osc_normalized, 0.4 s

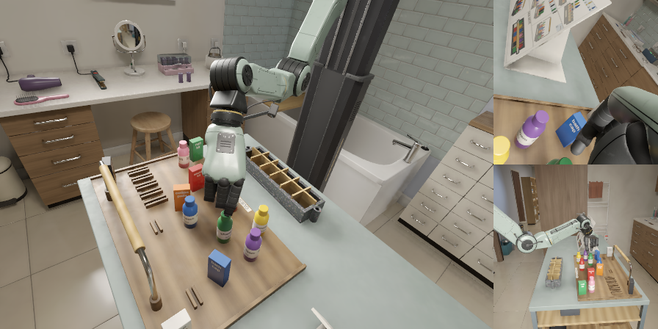R 711 267 131, 0 -1 -100, 66 76 -1, 18, tips 19 30 148, 20 82 150, 8 52 90, -14 48 80. Base. Camera 966 550 527, -57 -55 -61, -75 65 12

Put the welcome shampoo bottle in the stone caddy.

[0.048, 0.028, -0.012, 0.010, 0.013, -0.027, 0.69, 0.000, 0.000, 0.000, 0.000, 0.000, 0.000, 0.000, 0.000, 0.000, 0.000, 0.000, 0.000, 0.000, 0.000, 0.000]
